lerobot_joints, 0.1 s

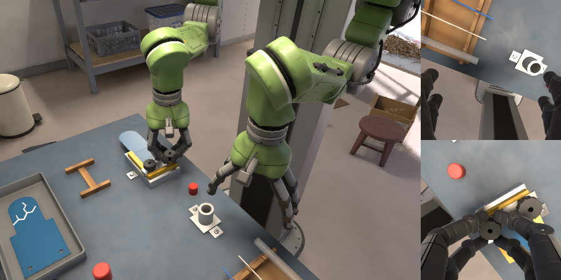R joints -29 -54 89 69 132 131 -160, 338 -52 885, 0 0 -100, 79 -62 0, 5, tips 18 -10 146, 18 11 147, -18 11 147, -18 -12 147. L joints 0 -59 94 77 120 148 -137, 360 198 943, 0 0 -100, 23 -97 0, 126, tips 18 74 147, 18 -74 147, -18 -74 147, -18 74 147. Torso joints 728. Base. Camera 705 375 1377, -60 -50 -62, -67 74 5
{"right_j1.pos": -29.4, "right_j2.pos": -53.6, "right_j3.pos": 88.8, "right_j4.pos": 68.7, "right_j5.pos": 132.2, "right_j6.pos": 131.0, "right_j7.pos": -160.1, "right_grip.pos": 4, "right_thumb_x.pos": 18.3, "right_thumb_y.pos": -10.2, "right_thumb_z.pos": 146.5, "right_index_x.pos": 18.4, "right_index_y.pos": 10.6, "right_index_z.pos": 146.6, "right_middle_x.pos": -18.4, "right_middle_y.pos": 10.8, "right_middle_z.pos": 146.5, "right_ring_x.pos": -18.4, "right_ring_y.pos": -11.7, "right_ring_z.pos": 146.8, "left_j1.pos": 0.2, "left_j2.pos": -58.5, "left_j3.pos": 94.0, "left_j4.pos": 77.2, "left_j5.pos": 120.0, "left_j6.pos": 147.9, "left_j7.pos": -137.0, "left_grip.pos": 100, "left_thumb_x.pos": 18.4, "left_thumb_y.pos": 74.0, "left_thumb_z.pos": 146.6, "left_index_x.pos": 18.4, "left_index_y.pos": -74.1, "left_index_z.pos": 146.5, "left_middle_x.pos": -18.4, "left_middle_y.pos": -74.1, "left_middle_z.pos": 146.5, "left_ring_x.pos": -18.4, "left_ring_y.pos": 74.1, "left_ring_z.pos": 146.5, "t1.pos": 728.4, "forward.pos": 0.0, "left.pos": 0.0, "turn_left.pos": 0.0}

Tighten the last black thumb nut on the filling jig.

{"right_j1.pos": -29.5, "right_j2.pos": -53.3, "right_j3.pos": 88.5, "right_j4.pos": 68.9, "right_j5.pos": 132.0, "right_j6.pos": 131.5, "right_j7.pos": -158.9, "right_grip.pos": 0, "right_thumb_x.pos": 18.3, "right_thumb_y.pos": -5.2, "right_thumb_z.pos": 146.5, "right_index_x.pos": 18.4, "right_index_y.pos": 5.5, "right_index_z.pos": 146.6, "right_middle_x.pos": -18.4, "right_middle_y.pos": 5.8, "right_middle_z.pos": 146.5, "right_ring_x.pos": -18.4, "right_ring_y.pos": -6.1, "right_ring_z.pos": 146.8, "left_j1.pos": 0.2, "left_j2.pos": -58.5, "left_j3.pos": 94.0, "left_j4.pos": 77.2, "left_j5.pos": 120.0, "left_j6.pos": 147.9, "left_j7.pos": -137.0, "left_grip.pos": 100, "left_thumb_x.pos": 18.4, "left_thumb_y.pos": 74.0, "left_thumb_z.pos": 146.6, "left_index_x.pos": 18.4, "left_index_y.pos": -74.1, "left_index_z.pos": 146.5, "left_middle_x.pos": -18.4, "left_middle_y.pos": -74.1, "left_middle_z.pos": 146.5, "left_ring_x.pos": -18.4, "left_ring_y.pos": 74.1, "left_ring_z.pos": 146.5, "t1.pos": 728.4, "forward.pos": 0.0, "left.pos": 0.0, "turn_left.pos": 0.0}
